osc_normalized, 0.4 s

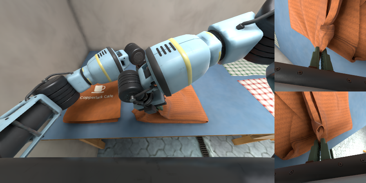R 400 -98 890, 11 -56 -82, -4 -83 56, 5. L 606 -106 888, 22 -56 -80, 4 82 -57, 6. Base. Head 0 52. Camera 206 0 1254, 62 0 -78, 0 -100 0

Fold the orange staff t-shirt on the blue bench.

[-0.002, -0.081, -0.003, -0.009, 0.000, 0.000, 1.00, 0.001, -0.087, -0.001, 0.000, 0.000, 0.000, 0.89, 0.000, 0.098, 0.000, 0.000, 0.000]
